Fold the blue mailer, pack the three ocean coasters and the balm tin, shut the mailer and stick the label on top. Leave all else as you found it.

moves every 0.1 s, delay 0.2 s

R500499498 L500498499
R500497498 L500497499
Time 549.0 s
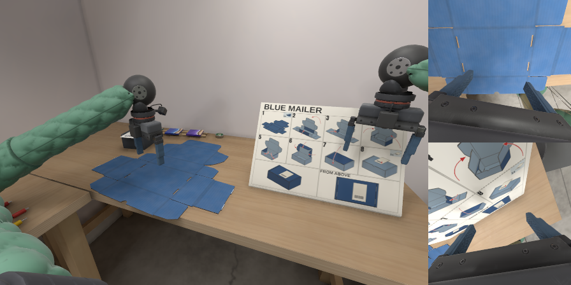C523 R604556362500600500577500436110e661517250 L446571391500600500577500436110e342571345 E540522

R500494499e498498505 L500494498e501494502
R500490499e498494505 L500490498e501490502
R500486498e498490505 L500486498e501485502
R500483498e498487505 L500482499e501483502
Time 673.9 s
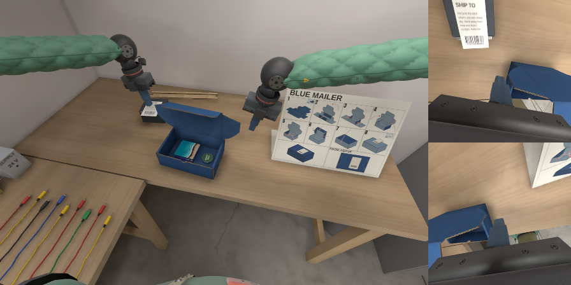C548 R533618374484599506593517466000e653530326 L434619409516599494593483467000e336540325 E502548

R489499503 L510499494
R494499496498500501500 L505498491498500501500
R496499490496499502500 L502498487495501502500e507498508
R493500486494498503500 L502498484493501502500e508498509
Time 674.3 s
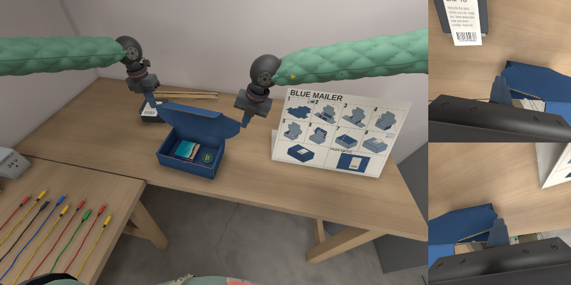C548 R526619377484599505593516468000e649530330 L439619406516599494593483468000e337539326 E502548

R490500484492498504500 L502499481492501502500e508500509
R487501483490499504500 L503500479490502502500
R485501484490499504500 L505501478489502503500
R483502486489498505500e488513512 L508501477487502503500
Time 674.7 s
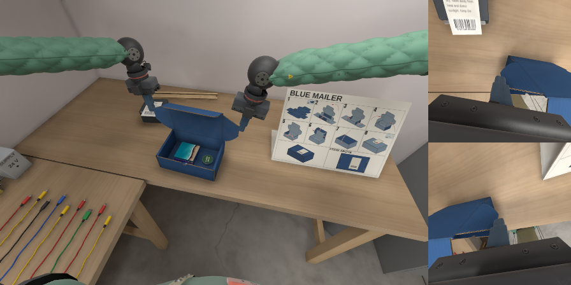C548 R523619372482598496594516469000e648532332 L438619401512598486594484469000e337538327 E502548

R481502489488498505500 L511501478487502503500
R480503493487500505500 L515502482487501503500
R480504497488502505500 L518504485487499504500
R479506501488504505500 L521506488487496504500e524505524
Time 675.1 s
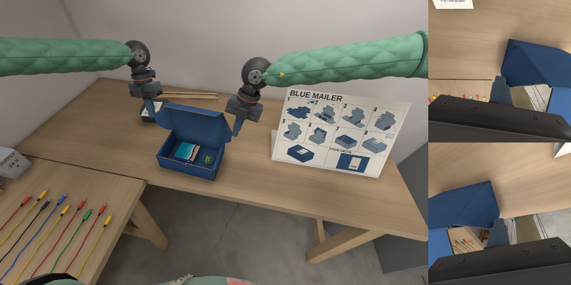C548 R516620367476595479594516469000e644535336 L440620392507595469594483469000e341538331 E502548

R481507506490506505500 L522507492489494502500e526506524
R487512509492505505500 L519511498491495501500e524511522
R493515509495502505500 L514515502493498500500
R496513502503501502500e493507505 L507513499502499497500
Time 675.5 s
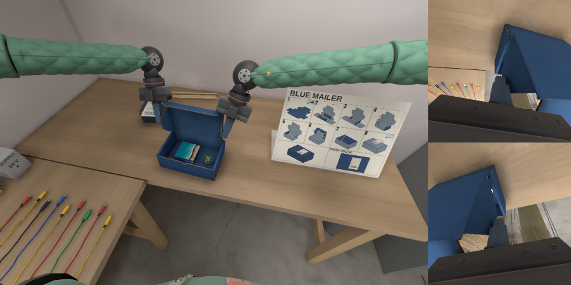C548 R506623368467587463590517460000e638545342 L449623387504587451596483478000e351540340 E502548

R496515493511500497500e492495505 L501514491511500496500
R495515488515500494500e490490506 L497514487515500496500
R496514489516500493500e490488506 L497513489516500495500
R498513492515500494500e487486507 L498513492516500495500
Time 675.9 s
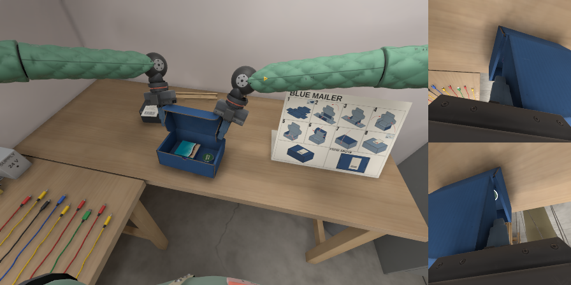C548 R504627369466589469589521460000e637544342 L451628387508589455595480478000e348542339 E502548

R498514493516500494500 L498514493517500495500
R499514494517500494500 L499514493517500495500
R499514493517500494500 L499514493517500495500
R499514493516500494500 L500513493517500495500
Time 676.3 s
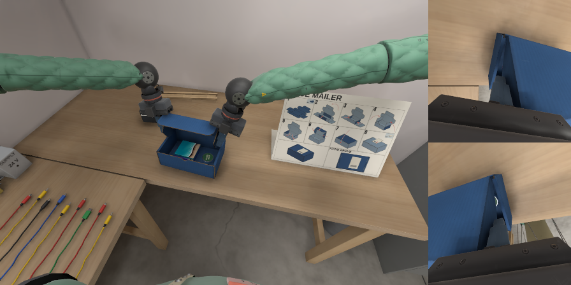C548 R503634366475597496591522465000e632536345 L450634384517597481593478472000e337545328 E502548

R499512494515500494500 L500511494516500495500e489507486
R499507496510500496500 L501507496510500497500
L501502498504500499500
hold
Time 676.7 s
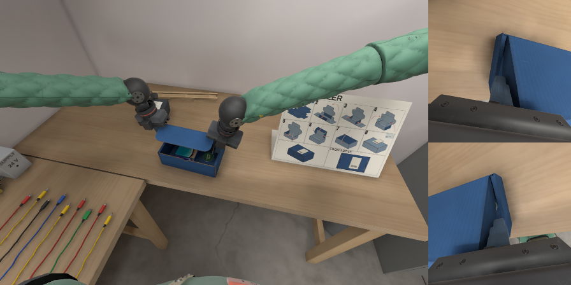C548 R503640363483597518593522470000e627534348 L449640381525597504592478467000e331548320 E502548

hold
hold
R511500501500498500500 L493494507499499502500
R520501503500497500500e515499491 L487488517497498503500
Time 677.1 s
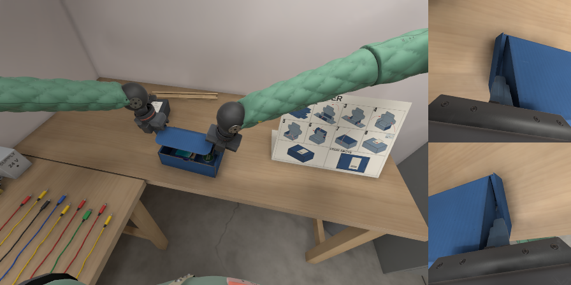C548 R503640363484597519593521471000e627535348 L450640381525597505592478467000e331548319 E502548

R516501502 L494477527496499506500
L505469533495499510512
L519470529493500512500
L530476519491500513537e550480549
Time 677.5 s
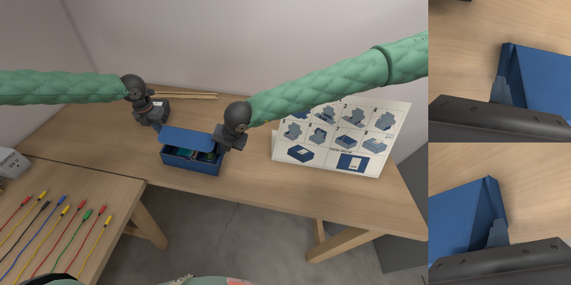C548 R508640365483597519594521473000e632534345 L446635388520598502593481469000e333545322 E502548

L541484502490501512500e554483548
L548494486489501510527e553491543
L550499477489501508500e553498540
R501497497501500500500 L544501475490500507500e547503533
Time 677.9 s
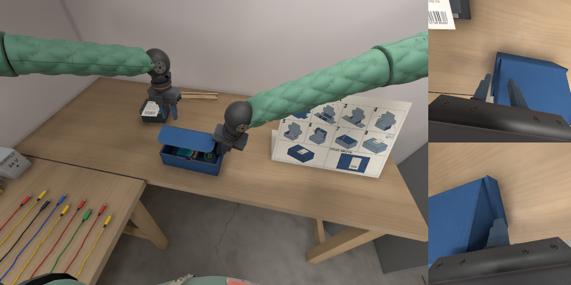C548 R508640364483597519594522473000e631534345 L458625396503599490595494470037e351536340 E502548

R503486493504502497500 L526504473494500505500e528504519
R505472487507504494500 L508507473497500502500
R502459480511504490500 L498504482
R498453473513503486500e467457509
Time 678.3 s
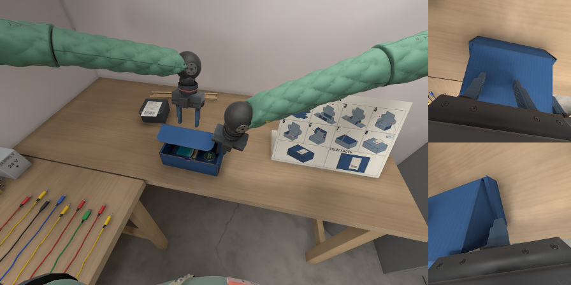C548 R508638363485597521594521472000e630532344 L475627386492597476595501470059e367534351 E502548

R494451471513502484500e454451511
R490454472513502485500e447454511
R476467482511501488500e437466514
R460481495508501492500e431481518
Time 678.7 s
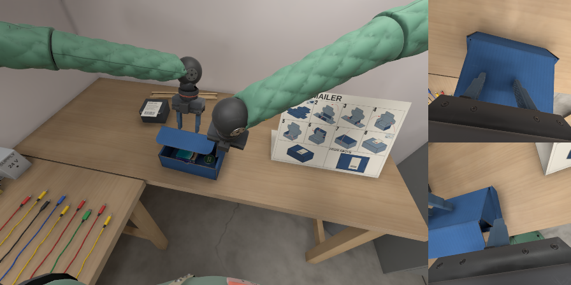C548 R508617352506591541595507471000e612509349 L475628382492597475596500470059e367535351 E502548

R448493505505501495500e434497520
R446502510503500498500e439507517
R452512511503500499500
R461519509504500499500
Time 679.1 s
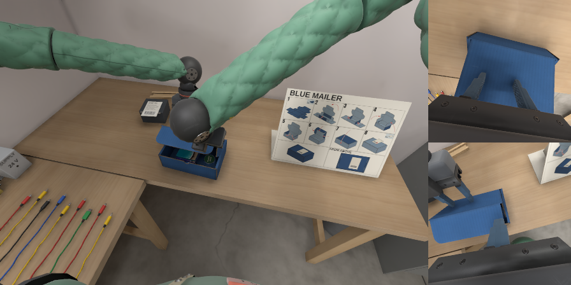C548 R493610350516585550595500470000e589503355 L475628382492596475596500470059e367536352 E502548

R475525505504500500500
R489525503
R498516500501499500500
hold
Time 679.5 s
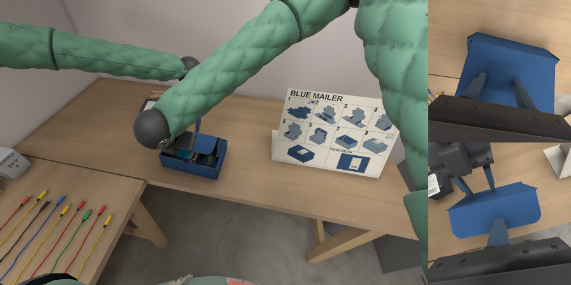C548 R476620355518582554595500469000e568512360 L475628382492597475596500470059e368535351 E502548

hold
hold
R500499499
hold
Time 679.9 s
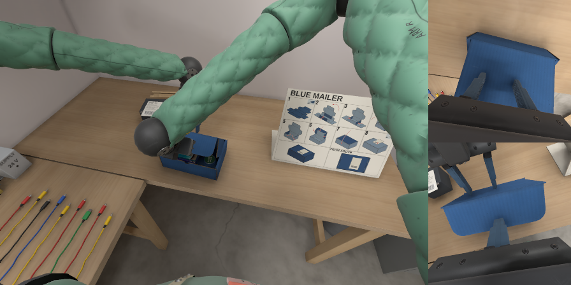C548 R475623355518582555595499470000e566513361 L475628382492597475596500470059e368535351 E502548

hold
L500500499
hold
hold
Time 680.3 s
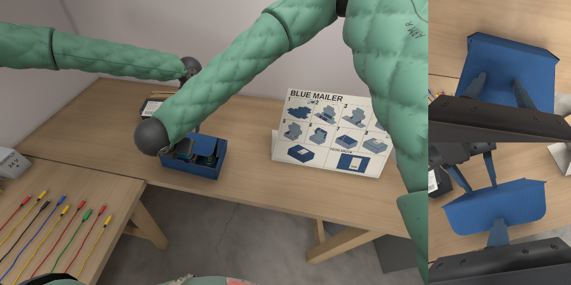C548 R475623355518582555595499470000e566513361 L475628382492597475596500470059e368535351 E502548

hold
R500506496 L500499495
R500513495 L499499491
R500515498 L499499492
R502514503 L500500495
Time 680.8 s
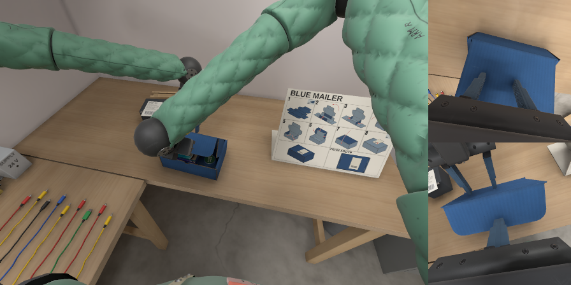C548 R475624355517582555595500470000e566514361 L475628382492597475596500470059e367536351 E502548

R504512508 L500501496
R505510510 L500501496
R505509510 L500502496
R505508509 L500503495
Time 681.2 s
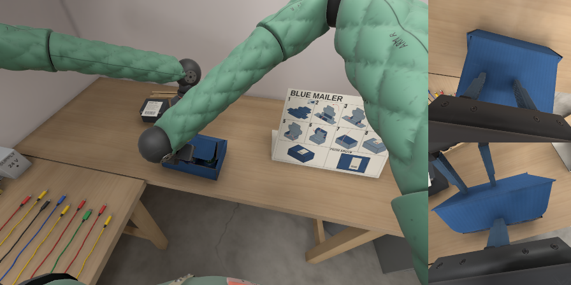C548 R475631357518582555595500470000e566519363 L474629380492597475596500471059e367536350 E502548

R504506507 L500504494
R502506504 L499505494
R500507499 L499507493
R500508495 L499508493
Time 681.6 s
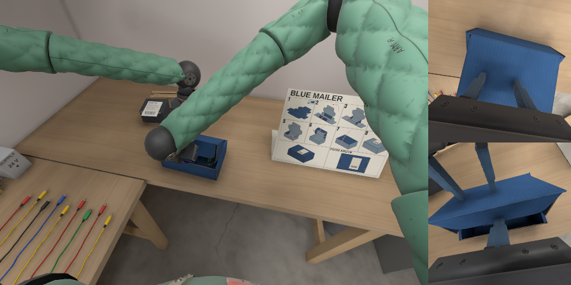C548 R476634360517582554595499470000e567521363 L474630378492597475596500470059e366537350 E502548

R499511493e492510502 L499510493
R498512491 L499511493
R496503482 L499512493501500500500
R494491473 L499512493503500499500e499506500
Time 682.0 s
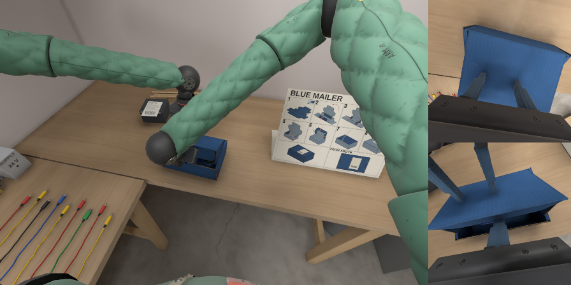C548 R476639358518582554595499470000e563524364 L473634376492597475596500470059e365539350 E502548

R492483468 L499513494505500499500
R491482468 L500512495507500499500
R495488479 L500512496507500498500
R499495492 L500511497506500498500
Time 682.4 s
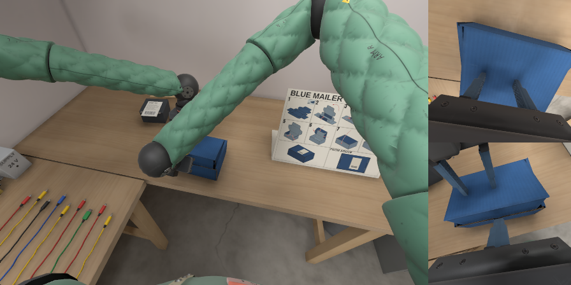C548 R473636347517582555595500470000e556523364 L472640374494598480596500471059e364540349 E502548

L501511498505500499500
L501510498504500499500
L501508498
L501506498
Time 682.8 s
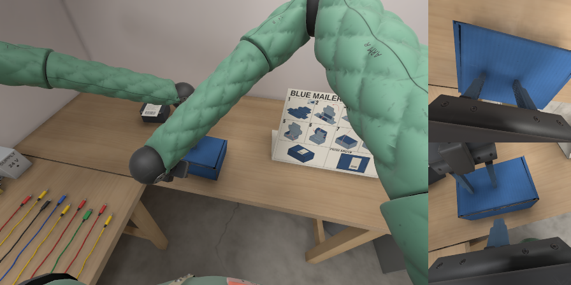C548 R472634344517582555595500470000e556523364 L473644374496599488596500471059e362542349 E502548

hold
L501504498
L501492498
L501480498e500491499
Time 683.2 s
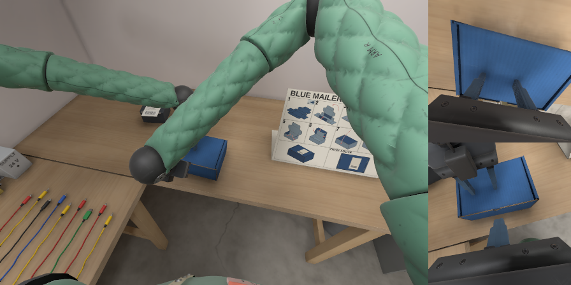C548 R472634344518582555595500470000e556523364 L472645374497599490596500471059e362543349 E502548

L501481499
L501491498
hold
hold
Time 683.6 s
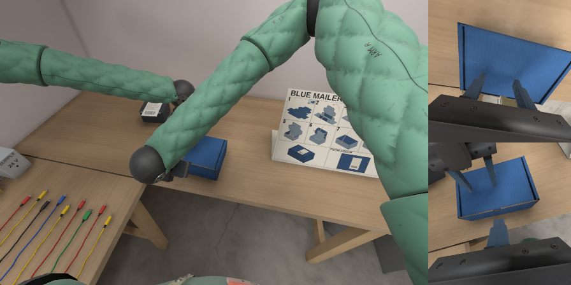C548 R472634344518582554595500470000e556523364 L472640373497599490596500471059e361540347 E502548

L488495508509510502493
L475491517518519503487
L468489520522523504500
L468490521523523504496e473493477
